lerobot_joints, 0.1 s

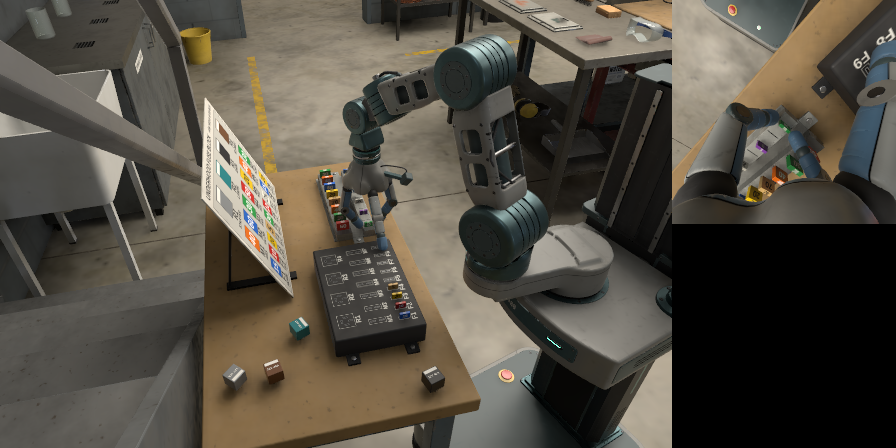R joints 12 65 14 115 -3 55 -59, 306 -353 37, 2 6 -100, 96 -27 0, 25, tips 0 -22 158, 124 0 138, 0 22 157, -124 0 138. Torso joints 551. Base. Camera 760 437 745, -33 -71 -62, -89 46 -5
{"j1.pos": 12.3, "j2.pos": 65.0, "j3.pos": 13.9, "j4.pos": 114.8, "j5.pos": -3.1, "j6.pos": 54.6, "j7.pos": -59.0, "grip.pos": 16, "thumb_x.pos": 0.0, "thumb_y.pos": -22.0, "thumb_z.pos": 157.6, "index_x.pos": 123.8, "index_y.pos": 0.0, "index_z.pos": 138.1, "middle_x.pos": 0.0, "middle_y.pos": 22.0, "middle_z.pos": 157.5, "ring_x.pos": -123.9, "ring_y.pos": 0.0, "ring_z.pos": 138.3, "t1.pos": 551.3, "forward.pos": 0.0, "left.pos": 0.0, "turn_left.pos": 0.0}

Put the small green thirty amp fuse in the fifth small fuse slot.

{"j1.pos": 12.3, "j2.pos": 65.0, "j3.pos": 13.9, "j4.pos": 114.8, "j5.pos": -3.1, "j6.pos": 54.6, "j7.pos": -59.0, "grip.pos": 12, "thumb_x.pos": 0.0, "thumb_y.pos": -17.0, "thumb_z.pos": 157.6, "index_x.pos": 123.3, "index_y.pos": 0.0, "index_z.pos": 138.2, "middle_x.pos": 0.0, "middle_y.pos": 17.0, "middle_z.pos": 157.5, "ring_x.pos": -123.9, "ring_y.pos": 0.0, "ring_z.pos": 137.8, "t1.pos": 551.3, "forward.pos": 0.0, "left.pos": 0.0, "turn_left.pos": 0.0}
